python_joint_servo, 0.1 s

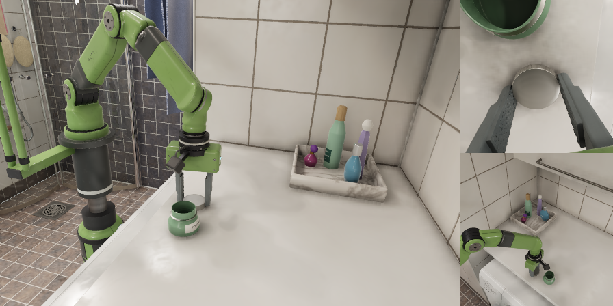R joints 26 49 77 -17 64 -143, 450 -219 7, 0 0 -100, -99 -17 0, 51. Camera 661 -766 376, -22 90 -39, 97 26 5
arm.servo_j([0.453, 0.847, 1.345, -0.299, 1.112, -2.493])
arm.gripper.move(0.051)

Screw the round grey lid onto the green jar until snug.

arm.servo_j([0.453, 0.834, 1.339, -0.306, 1.135, -2.500])
arm.gripper.move(0.041)
